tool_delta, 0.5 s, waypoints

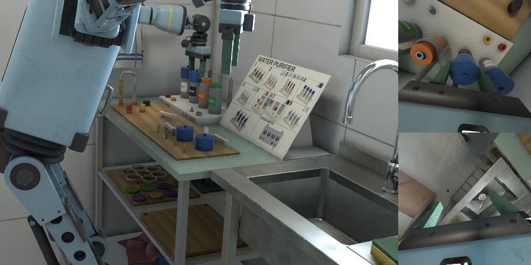R 80 190 1192, 0 100 0, 19 0 98, 110. L 13 397 2170, -1 100 -1, -61 0 79, 58. Base. Camera 543, 2 28 96, 100 -6 0

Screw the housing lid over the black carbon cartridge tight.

R500500500 L500499500499499504518 B500500500
